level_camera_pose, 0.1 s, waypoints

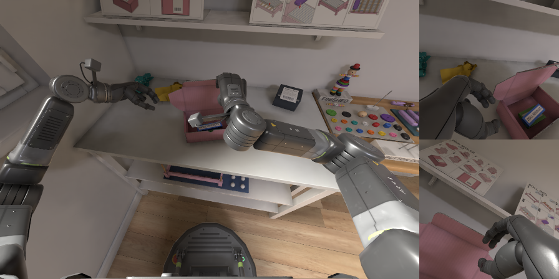R 37 277 411, -11 67 74, 1 -74 67, 25, tips 15 27 125, 24 67 126, 7 66 125, -10 40 66, -21 39 59. L -211 337 428, 73 69 -4, -5 0 -100, 28, tips 15 -26 124, 23 -68 126, 6 -69 125, -10 -40 66, -21 -39 60. Base. Head 0 46. Camera 514, 0 79 61, 100 0 0
R509569353489567574501426567025t500500500i500500500m500500500r500500500l500500500 L447584357573569496495500400028t500500500i500500500m500500500r500500500l500500500 B500500500 E500500

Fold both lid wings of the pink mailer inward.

R516569353482571568502431573026t499500499i500500499m499500500 L448585358572569496495500400028
